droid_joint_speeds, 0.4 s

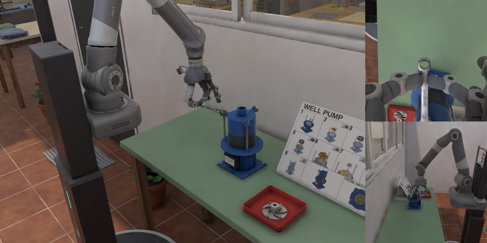R joints -25 14 -34 133 -1 42 -42, 432 -53 245, -1 -3 -100, 97 26 -2, 4, tips 0 -17 158, 30 95 176, 0 11 160, -30 95 176. Torso joints 840. Camera -330 -1245 891, 44 78 -45, 85 -53 -8

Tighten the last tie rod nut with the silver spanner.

[-0.06, 0.18, -0.04, -0.21, 0.11, 0.12, 0.46, 1.00, 0.000, 0.000, 0.000, 0.000, 0.000, 0.000, 0.000, 0.000, 0.000, 0.000, 0.000, 0.000, 0.000]
